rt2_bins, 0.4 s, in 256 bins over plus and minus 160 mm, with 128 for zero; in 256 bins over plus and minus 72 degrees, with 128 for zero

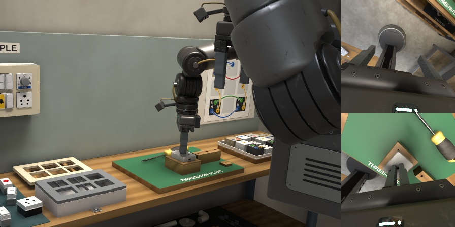R 592 -327 944, 0 0 -100, 61 -79 1, 8. L 313 -48 1228, 0 0 -100, 0 -100 0, 110. Camera -69 762 1344, 54 -81 -22, -82 -56 7

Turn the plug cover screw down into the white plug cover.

0 128 128 128 128 128 41 255 128 128 128 128 128 128 0
